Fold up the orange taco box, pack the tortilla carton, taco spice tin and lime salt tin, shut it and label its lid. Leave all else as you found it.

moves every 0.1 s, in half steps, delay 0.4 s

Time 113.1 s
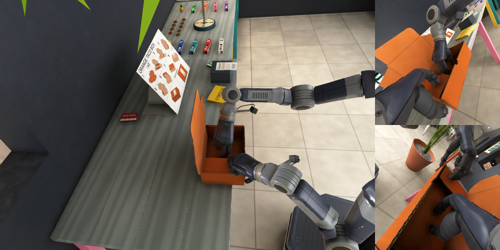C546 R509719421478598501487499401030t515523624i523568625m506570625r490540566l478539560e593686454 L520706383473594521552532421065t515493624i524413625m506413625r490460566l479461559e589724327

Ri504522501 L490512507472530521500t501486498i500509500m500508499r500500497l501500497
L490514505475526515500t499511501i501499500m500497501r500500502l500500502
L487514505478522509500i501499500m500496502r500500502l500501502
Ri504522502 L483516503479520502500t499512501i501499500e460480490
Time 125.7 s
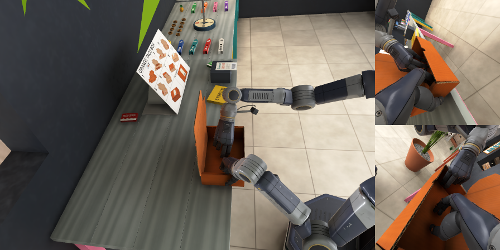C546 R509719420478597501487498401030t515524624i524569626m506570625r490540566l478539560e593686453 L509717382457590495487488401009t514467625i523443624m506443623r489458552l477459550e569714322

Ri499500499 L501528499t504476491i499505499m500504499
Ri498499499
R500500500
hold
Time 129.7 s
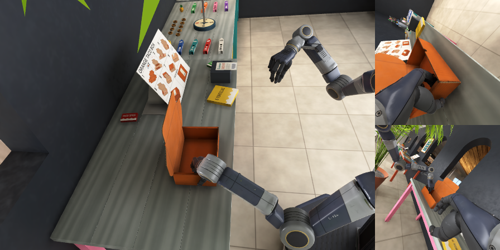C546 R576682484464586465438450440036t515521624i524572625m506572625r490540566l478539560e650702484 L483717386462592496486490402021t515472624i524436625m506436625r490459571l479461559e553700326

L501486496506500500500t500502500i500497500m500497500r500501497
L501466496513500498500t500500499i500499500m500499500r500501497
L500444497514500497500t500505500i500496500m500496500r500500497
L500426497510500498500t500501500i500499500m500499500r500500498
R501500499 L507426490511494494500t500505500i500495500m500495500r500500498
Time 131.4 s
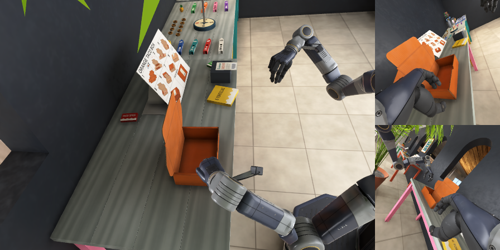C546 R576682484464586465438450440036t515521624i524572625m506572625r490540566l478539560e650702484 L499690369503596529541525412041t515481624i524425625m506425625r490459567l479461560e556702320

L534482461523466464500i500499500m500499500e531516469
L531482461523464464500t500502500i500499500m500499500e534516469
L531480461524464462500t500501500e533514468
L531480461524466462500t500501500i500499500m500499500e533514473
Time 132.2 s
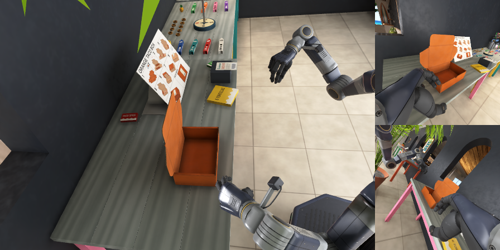C546 R576682484464586465438450440036t515521624i524572625m506572625r490540566l478539560e650702484 L514681353524568569591511459048t515484624i524422625m506422625r490459567l479461560e569711312

hold
hold
hold
hold
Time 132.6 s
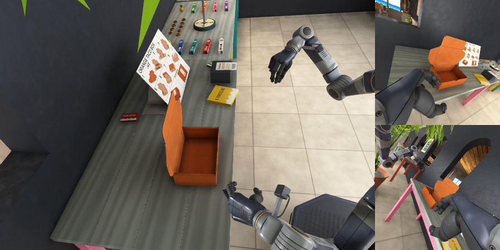C546 R576682484464586465438450440036t515521624i524572625m506572625r490540566l478539560e650702484 L518678349522557579596499473049t514485624i524422625m506421625r490459567l479461560e575714308

L504498496
hold
hold
L501500499
hold
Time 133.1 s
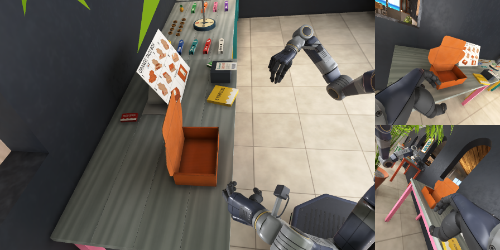C546 R576682484464586465438450440036t515521624i524572625m506572625r490540566l478539560e650702484 L518678349523557579596499473049t514485624i524422625m506421625r490459567l479461560e575713308

hold
B505497506
B516491519
L499500501 B530484533
B541478544
B547475552
B549474555
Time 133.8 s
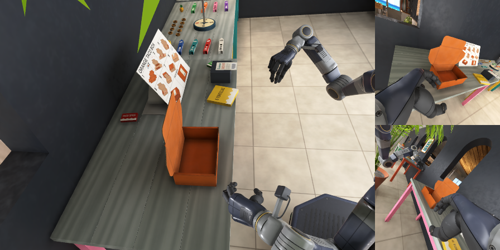C546 R575682483464586465439450439036t515521624i524572625m506572625r490540566l478539560e649702484 L518678348522557579596500474049t514485624i524422625m506421625r490459567l479461560e575713308

B547475552
B541478546
B532483536
B519490522
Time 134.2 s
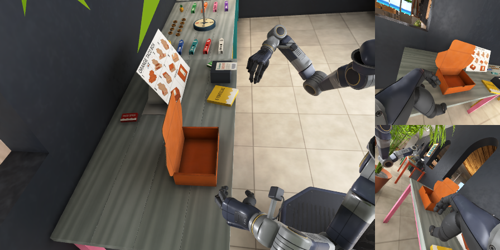C546 R549682488469586460447450432036t515521624i524572625m506572625r490540566l478539560e623702498 L510678346512557581599499486049t514485624i524422625m506421625r490459567l479461560e572713313

hold
hold
hold
hold
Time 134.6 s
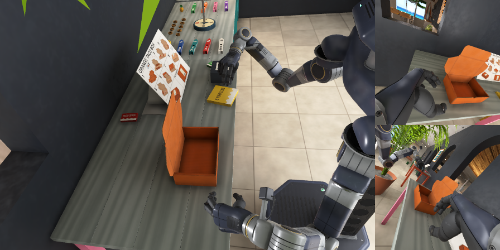C546 R520682489475586456457450425036t515521624i524572625m506572625r490540566l478539560e592702509 L502678343500557582600499500049t514485624i524422625m506421625r490459567l479461560e568713319

hold
hold
hold
hold
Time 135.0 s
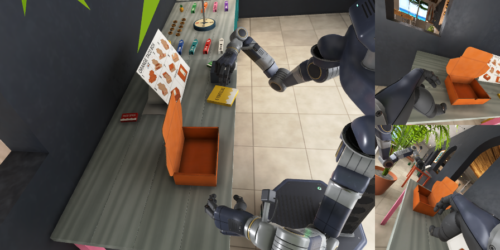C546 R519681488475586456458450424036t515521624i524572625m506572625r490540566l478539560e590703510 L503677342499557582600500502049t514485624i524422625m506421625r490459567l479461560e568713319

hold
hold
Ri500502500
Rt500490502i500513500m500506501r500500502
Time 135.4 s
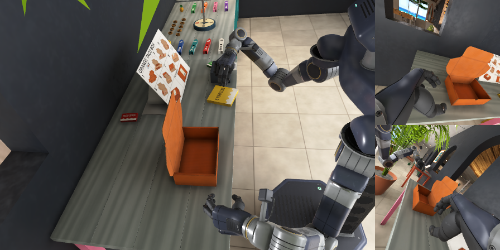C546 R518682488476586456458450424036t515521624i524572625m506572625r490540566l478539560e589702510 L502678342499557582600499502049t514485624i524422625m506421625r490459567l479461560e568713319

Rt497471499i500531496m500520499r499502517l501498508
Rt500455490i498547487m499538494r496531545l498511534
Rt499459485i497542482m498548484r495572542l494549544
Rt501471484r498580520l490584514
Rt501486489i499511492r501554496l491570491
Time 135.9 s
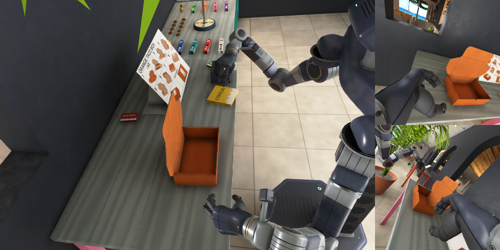C546 R518682488476586456458450424041t515519625i524576626m506574626r490540566l478539560e589702510 L502678342499557582600499502049t514485624i524422625m506421625r490459567l479461560e568713319

Rm499507495l498534482
Rt501498497r501512493l501509491
R503502503501506499500t500500499i500499501m500501499r500507496
R502514513503524491500i500499501
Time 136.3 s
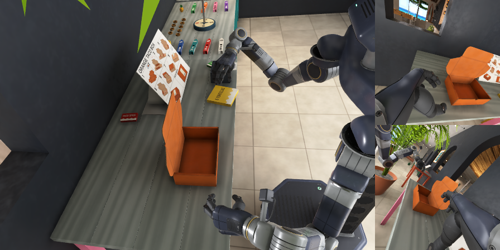C546 R518682488476586456458450424096t514470612i521626609m505623613r485604616l472587606e589702510 L502678342499557582600499502049t514485624i524422625m506421625r490459567l479461560e568713319

R501524523504540484500l500502498
R501526525505546483500t500503503i500498501m500499501r500500501
R501526525506548484500t500500501i500499500m499500500r500499501l500501500
R501526525506548484500t500503503i500498502m500499501
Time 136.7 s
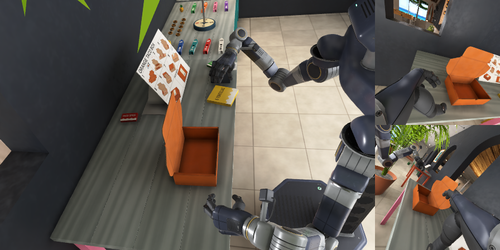C546 R518682489475587457456450425096t515464606i521630607m504630608r487629605l470622586e590703510 L502678342499557582600499502049t514485624i524422625m506421625r490459567l479461560e568713319

R501526525506546481500t500499499i500501499m501500500r500499501l500499501
R500528527506546481500t500504502i500499501m500498501
R500528527506548484500t500500499i500501500m499500500r500499501l500501500
R499526524506548484500t500504503i500498502m500499501l500501499e514508494
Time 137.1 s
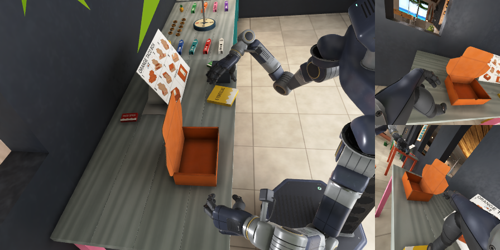C546 R518688494474591469428460443096t515466608i521628608m504629609r487630606l470624584e596707507 L502678342499557582600499502049t514485624i524422625m506421625r490459567l479461560e568713319

R499526524505546483500t500498499i500501500m500501500
R500526527506546481500t500503503i500497502m500498501
R498528526506546481500t500499499i500499501m500499500
R498528526506546484500m500499501
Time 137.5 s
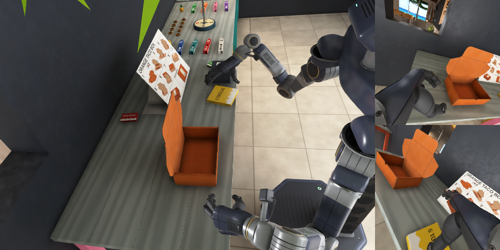C546 R518695501478596482408474473096t515468609i521628609m504628610r487628607l470622587e600711504 L502678342499557582600499502049t514485624i524422625m506421625r490459567l479461560e568713319

R498526526506546484500t500499499i500499500m500501500r500499501
R498524523506542484500t500503502i500498501m500500501
R499520518505534486500t500499500i501500500m501500500
R499512513503522491500t500501501i500498501m500498501
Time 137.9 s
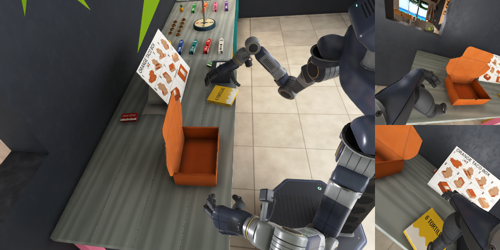C546 R517701507487599492401488507096t515469610i521626610m504627610r487628607l470623586e600711503 L502678342499557582600499502049t514485624i524422625m506421625r490459567l479461560e568713319

R502506507501512496500t500498500i500501500m500499501
R502502504t500499500
Ri500502499
hold
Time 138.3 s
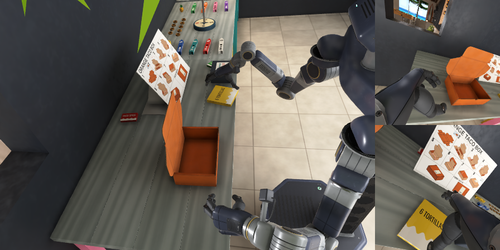C546 R517707513498600499408498538096t515469610i521625611m504628611r487627608l470623586e597711503 L502678342499557582600499502049t514485624i524422625m506421625r490459567l479461560e568713319

hold
hold
hold
R504498501
hold
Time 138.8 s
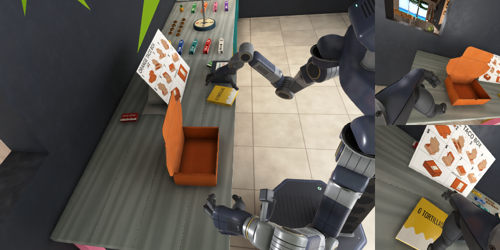C546 R517708514500600499410500543096t515467610i521626610m504627612r487627608l470623586e597711503 L502678342499557582600499502049t514485624i524422625m506421625r490459567l479461560e568713319

hold
R503530503
R503558506e529526472
R502562504501498499500
R501552501
R501530499
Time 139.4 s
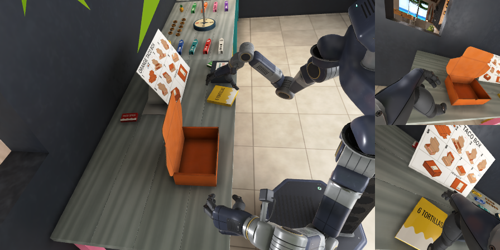C546 R517709514500600500410500543096t515467610i521626610m504627612r487627608l470623586e597711503 L502678342499557582600499502049t514485624i524422625m506421625r490459567l479461560e568713319

hold
hold
Rt500503503i500495504m500495504r500496504l501496504
Rt500509507i500487509m500488509r500488509l502489511
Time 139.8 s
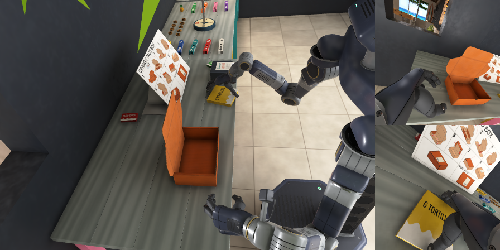C546 R517722515501600500409501542096t515467610i521626610m504627612r487627608l470623586e602716497 L502678342499557582600499502049t514485624i524422625m506421625r490459567l479461560e568713319

Rt500512508i500487509m500488509r500488509
R501500501t500505503i500501498m500502497r500497502l501498502
Rt500502500i500504496m500506494
Ri500503497
Rt500506502i500497502m500498501r500498501l500497502
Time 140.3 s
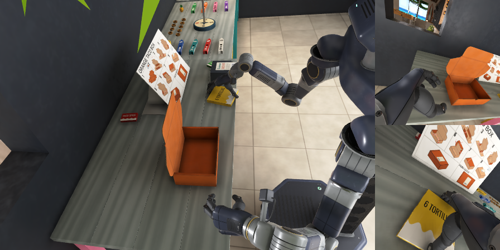C546 R517722515500600500409500542096t515469613i521621615m504621616r487622612l471618591e603717496 L502678342499557582600499502049t514485624i524422625m506421625r490459567l479461560e568713319

Rm500496503r500498501
Rt500505503
Rt500505503i500496503m500498502r500498501
Rt500507503m500498501
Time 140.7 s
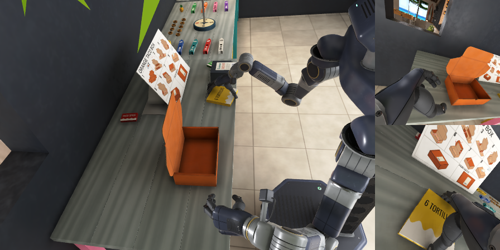C546 R517722515501600500409501542096t515473614i521621614m504622614r487619614l472616594e603717496 L502678342499557582600499502049t514485624i524422625m506421625r490459567l479461560e568713319

Rt500509504i500494503m500497501l499502499
Rt500510504i500493503m500496502r500497501l499501499
Rt500510504i500492504
Rt500511504i499492504m500495502
Rt500511505i499491504r500497501
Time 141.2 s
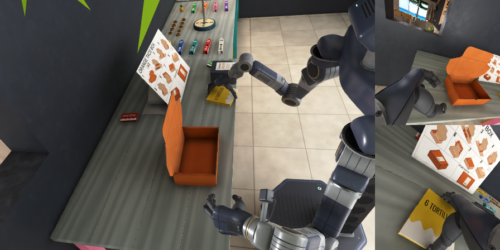C546 R517722515500600500409500542096t515475616i521620616m504619617r487618615l473609599e603717496 L502678342499557582600499502049t514485624i524422625m506421625r490459567l479461560e568713319

Rt499512505i500490504
hold
R503498500t499515505i500490504
R503482500t500516505m500495501r500497501
R501462496t500517506i500489505m500494502
